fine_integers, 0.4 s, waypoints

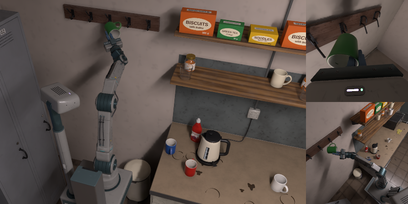R 654 193 815, 63 61 48, -63 76 -14, 8. Camera -873 -503 1577, 76 19 -62, 27 -96 3
65352,19342,81484,-4901,9697,5486,830

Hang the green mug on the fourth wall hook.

66595,17845,85202,-4872,9626,5496,0
